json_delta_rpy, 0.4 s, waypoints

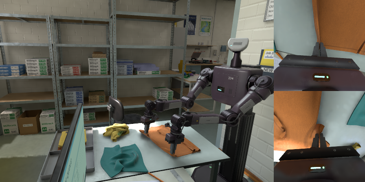R 668 -222 53, 11 -1 -99, 97 24 10, 4. L 637 48 33, 10 -1 -99, -99 7 -10, 3. Base. Camera 1289 794 662, -45 -86 -24, -89 46 2

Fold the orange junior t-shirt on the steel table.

{"right": {"position": {"x": -40.6, "y": 2.0, "z": 36.3}, "rotation": {"roll": -0.1, "pitch": -6.5, "yaw": -8.4}, "grip": 0.05}, "left": {"position": {"x": -20.5, "y": 1.5, "z": 17.3}, "rotation": {"roll": -0.4, "pitch": -6.8, "yaw": 0.0}, "grip": 0.05}}
